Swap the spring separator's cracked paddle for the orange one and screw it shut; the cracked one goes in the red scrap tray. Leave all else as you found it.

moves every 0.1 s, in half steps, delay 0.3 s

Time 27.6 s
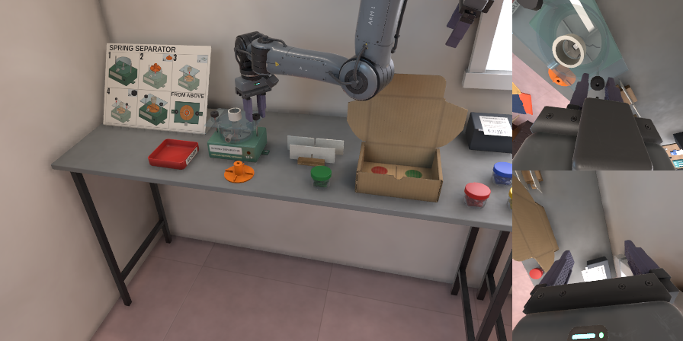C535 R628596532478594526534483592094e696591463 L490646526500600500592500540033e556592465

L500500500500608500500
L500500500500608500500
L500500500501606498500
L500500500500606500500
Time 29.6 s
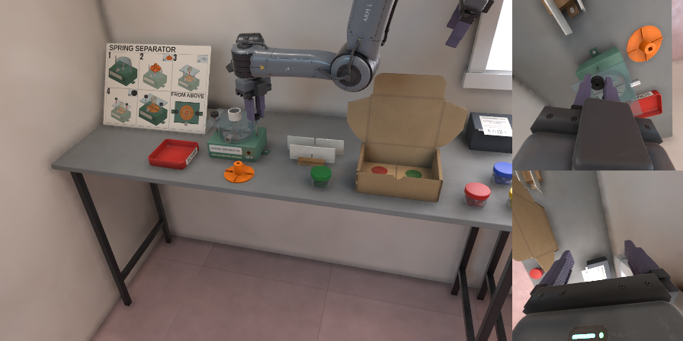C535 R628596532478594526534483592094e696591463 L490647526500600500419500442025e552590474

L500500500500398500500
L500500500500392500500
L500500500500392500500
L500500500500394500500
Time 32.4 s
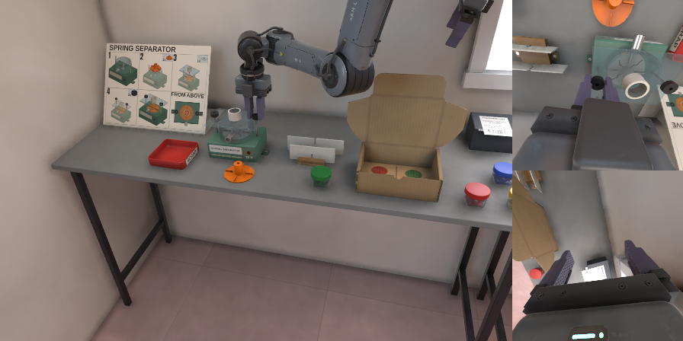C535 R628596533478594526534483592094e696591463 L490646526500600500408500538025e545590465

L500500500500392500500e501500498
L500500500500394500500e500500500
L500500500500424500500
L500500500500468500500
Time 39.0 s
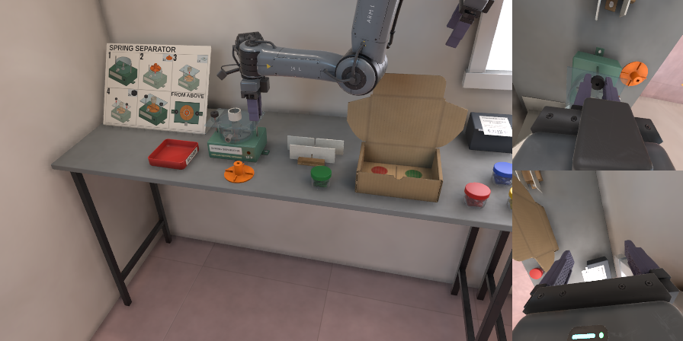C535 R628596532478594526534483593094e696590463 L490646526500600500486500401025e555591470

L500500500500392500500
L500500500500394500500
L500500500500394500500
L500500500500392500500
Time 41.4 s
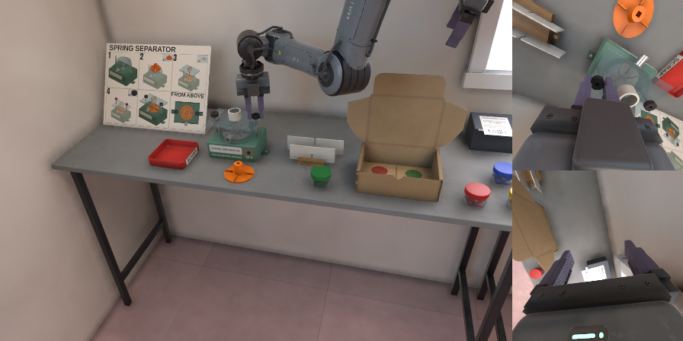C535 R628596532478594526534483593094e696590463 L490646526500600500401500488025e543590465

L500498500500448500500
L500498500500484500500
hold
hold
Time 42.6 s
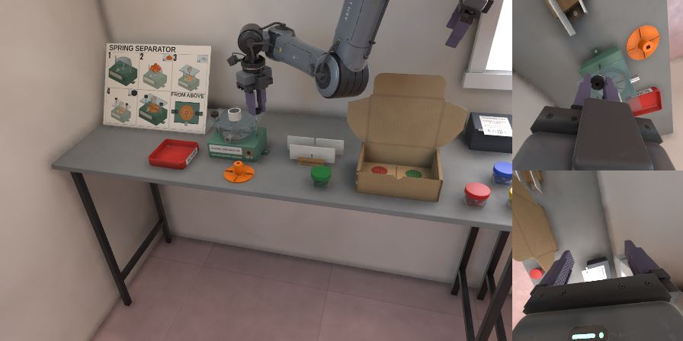C535 R628596532478594526534483593094e696591463 L492642526500600500418500443025e542590461

L533500514500602500500
L533500514501602498500
L533500514501604498500
L534500512500602500500
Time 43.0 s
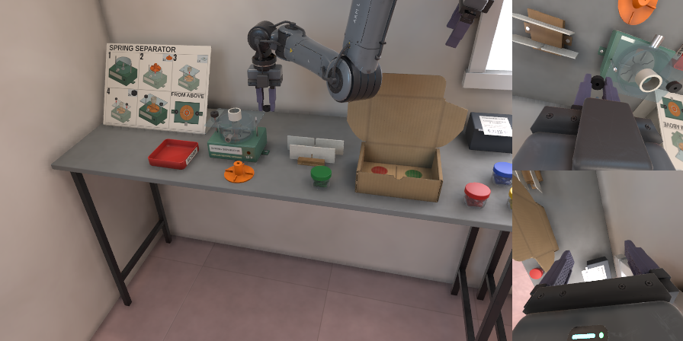C535 R628596532478594526534483593094e696590463 L500642529499600499404500528025e548591458

L534500512500602500500
L532500512501604498500
L531502513501604498500
L531506513500602500500
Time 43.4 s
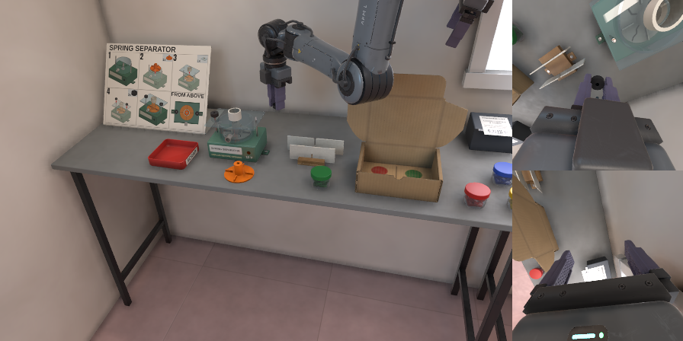C535 R628596532478594526534483593094e696590463 L508642533499600499453500588025e553592457

L532510512500602500500
L530518511501602498500
L528530512501602498500
L520556509500596500500
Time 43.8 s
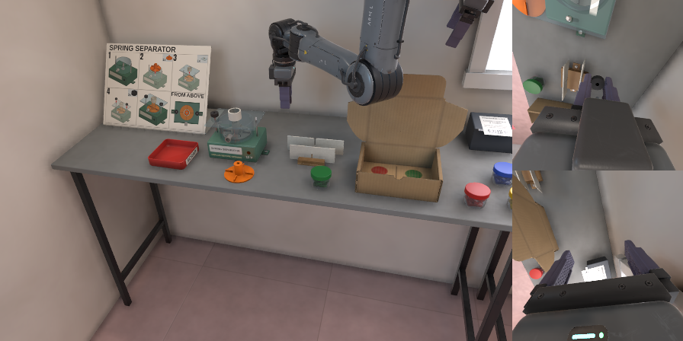C535 R628596532478594526534483592094e696590463 L515642535500600500531500595025e558592457

L511580505500588500500
L504594500500568500500
L500594500502544501500
L500580500502522501500
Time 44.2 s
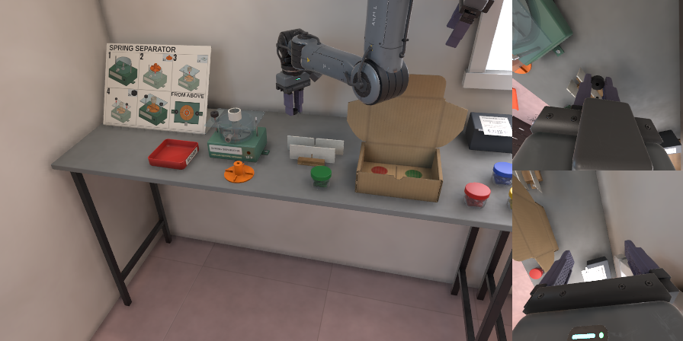C535 R628596533478594526534483592094e696590463 L520652538500600499588500547025e561592457

L500562500
L500544500500500500500
L500526500
L500510500
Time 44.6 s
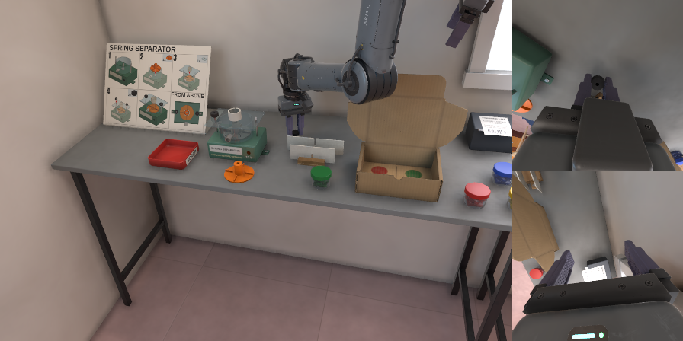C535 R628596532478594526534483592094e696590463 L521672538500600500598500520025e556592458

hold
hold
L500502500500500500513
hold
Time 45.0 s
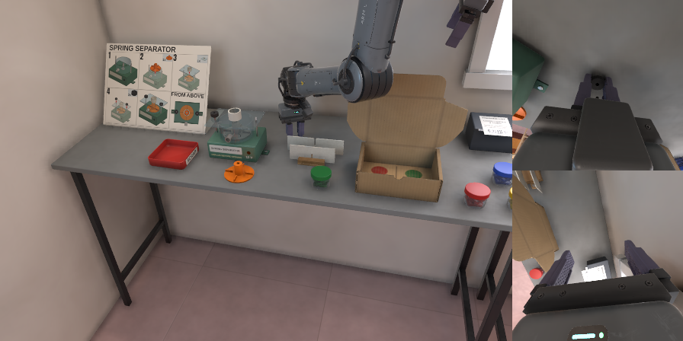C535 R628596532478594526534483593094e696590463 L520676538500600500598500520025e554592460

hold
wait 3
Le488500497
Le476498496
Le471496496
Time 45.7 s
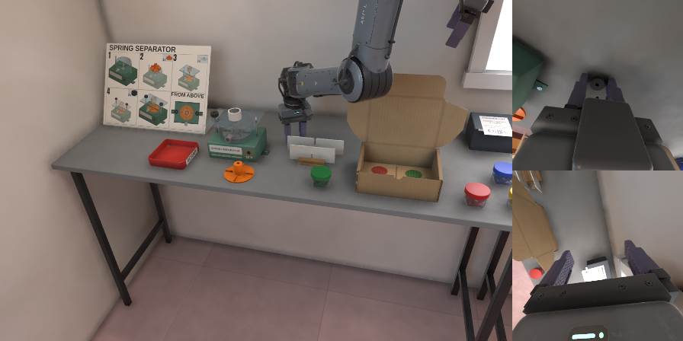C535 R628596532478594526534483593094e696590463 L521677538500600500598500520038e554592460

Le470496500
Le467494501
Le464494502
Le463492504
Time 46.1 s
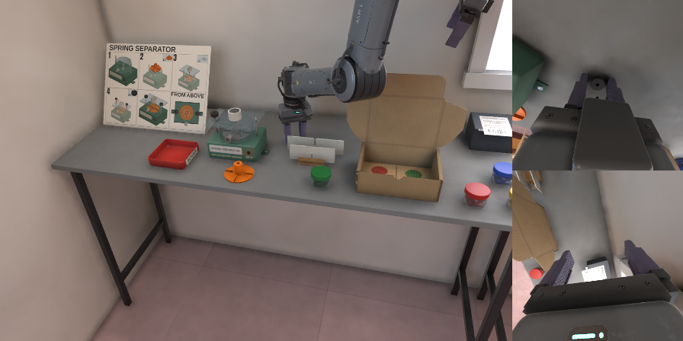C535 R628596532478594526534483593094e696590463 L520677538500600500598500520038e550591459

Le461490505
Le458488506
Le457488508
L499500502e457486510
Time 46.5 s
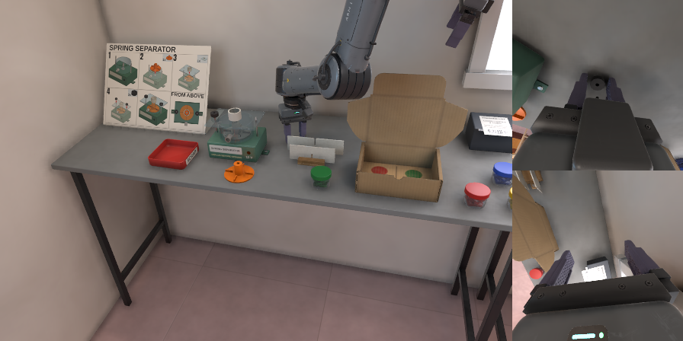C535 R628596532478594526534483593094e696590463 L520677538500600500598500520038e542590459

Le454484511
Le453482513
Le455478513
Le454476515
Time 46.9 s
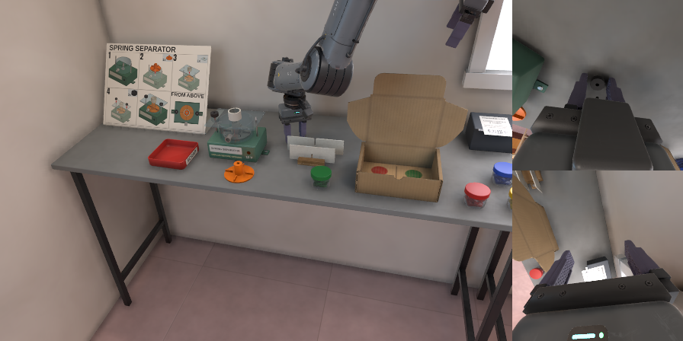C535 R628596532478594526534483593094e696590463 L521677538500600500598500520038e532587461

Le454476515
Le457474519
Le459472519
Le460472522
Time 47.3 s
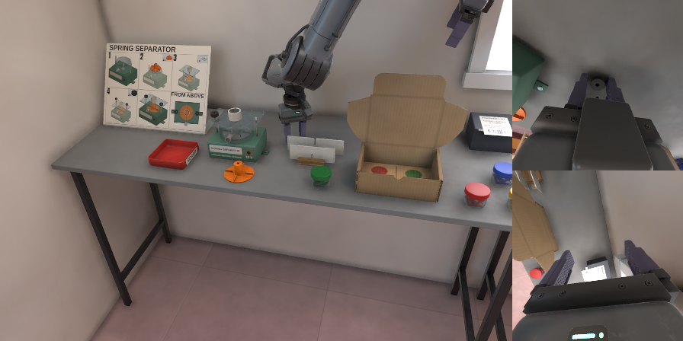C535 R628596532478594526534483592094e696590463 L520677538500600500598500520038e522582464

Le462470523
Le466470524
Le470470524
Le472470525
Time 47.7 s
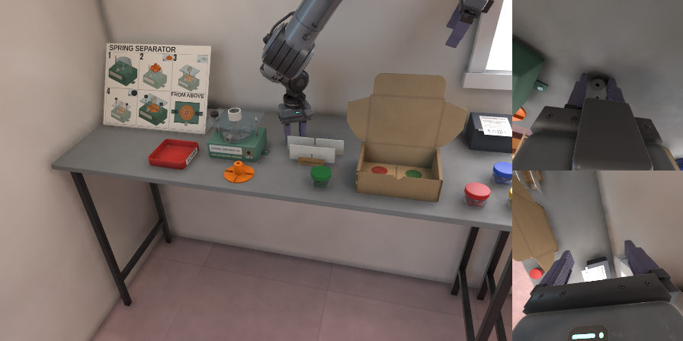C535 R628596533478594526534483592094e696591463 L520677538500600500598500520038e512576468

Le474470526
Le476470527
Le479470528
Le481470529
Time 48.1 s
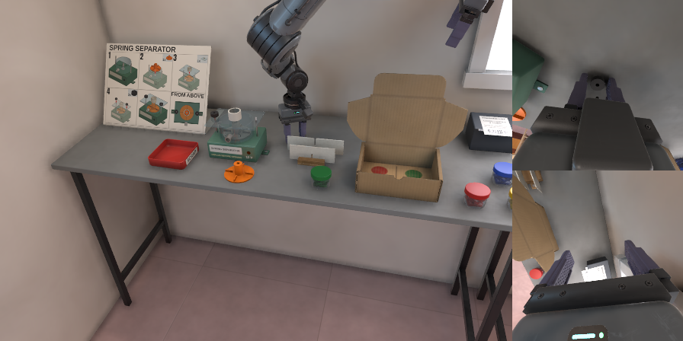C535 R628596532478594526534483592094e696590463 L521677538500600500598500520038e505570474

L500480500
L500454500e473470497
L500426500500492500500e467464490
L500404500500484500500e465460485
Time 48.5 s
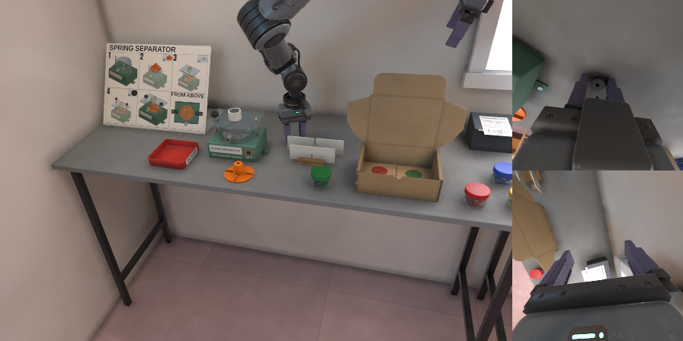C535 R628596532478594526534483592094e696591463 L521677538500600500598500520038e501563480

L497392501500476500500e463454489
L497392501500470500500e466452494
L476404501500480500500
L444420498498498499500
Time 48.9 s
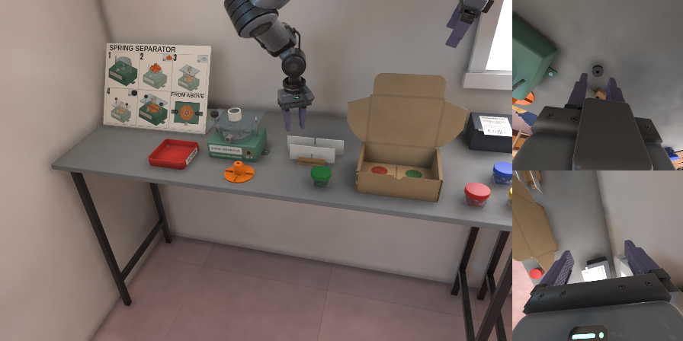C535 R628596533478594526534483593094e696590463 L521661538500600500597500526038e494556478

L416450499498518499500
L399480498498536499500
L392496497500550500500
L390500497500560500500
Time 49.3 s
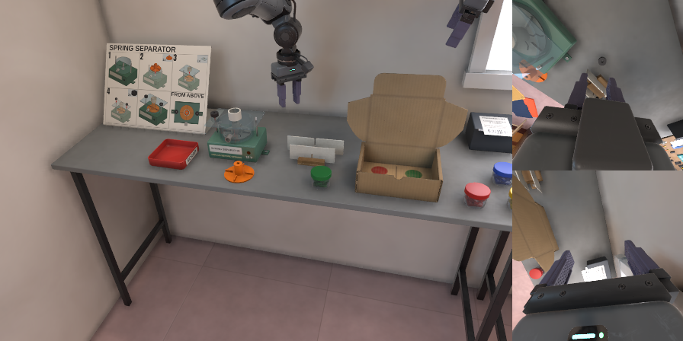C535 R628596533478594526534483593094e696590463 L517642537499600500592500539038e486544475

L403500498500574500500
L420500498500592500500
L436500497500602500500
L448500500500604500500
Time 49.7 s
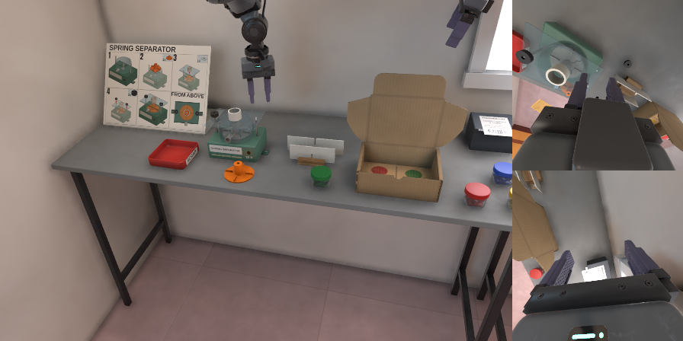C535 R628596532478594526534483593094e696590463 L491638536500600500600500503038e482536472

L455500498500606500500
L460500498502606501500
L461500499502604501500
L461500499499604502500
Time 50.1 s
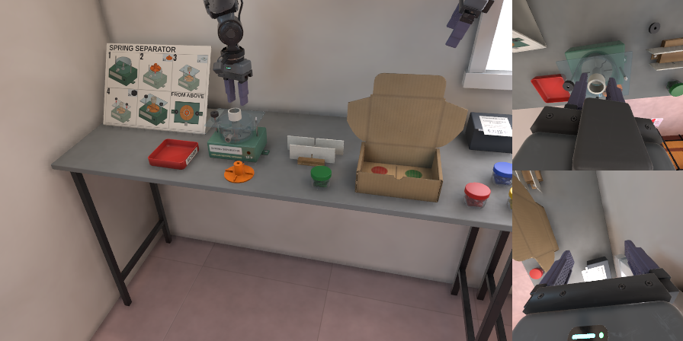C535 R628596532478594526534483593094e696590463 L476638536500600500576499435038e481533472

L462500501499604502500
L463500499500602500500
L466500498500592500500
L472500499500576500500
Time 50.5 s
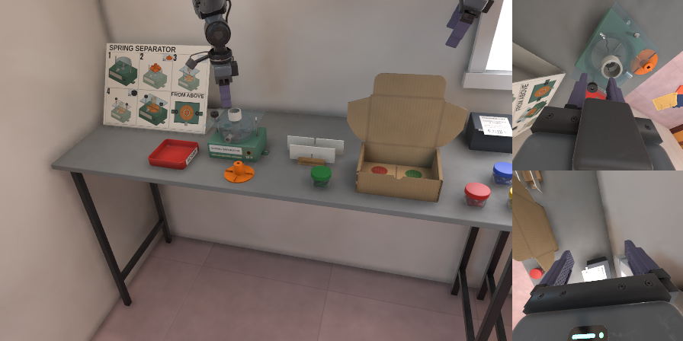C535 R628596532478594526534483593094e696590463 L467638536500600500506500400038e481532473

L480500500500556500500
L487500499500538500500
L494500499500522500500
L498500499
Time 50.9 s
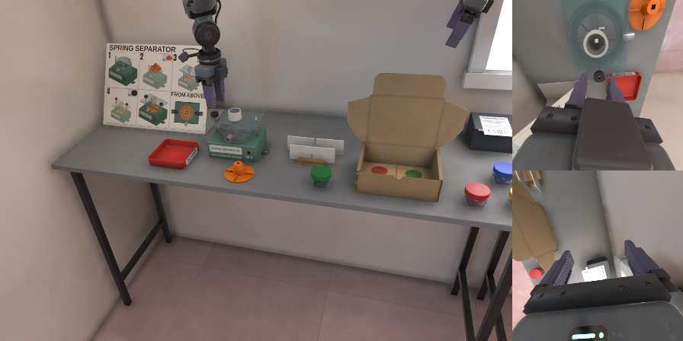C535 R628596532478594526534483592094e696590463 L460638535500600500441500419038e481531476

hold
hold
hold
hold
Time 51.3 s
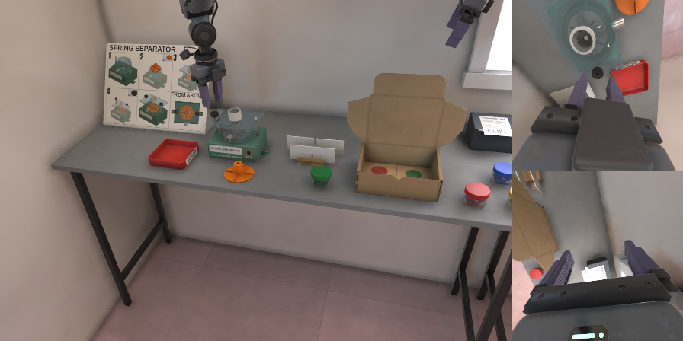C535 R628596532478594526534483593094e696590463 L458638535500600500427500432038e481531477

hold
L500506500500480500500
L500512500500460500500
L500516500500446500500
L500516500502436501500
L500516500500440500500
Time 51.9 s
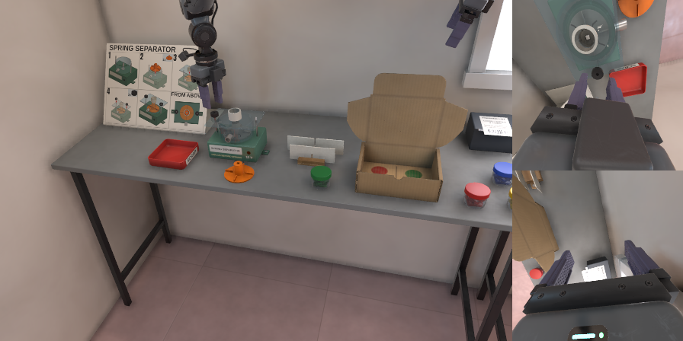C535 R628596532478594526534483592094e696590463 L458639535500600500434500425038e481531477

L500514500500450500500
L500510500500464500500
L498506499500478500500
L500502500500490500500
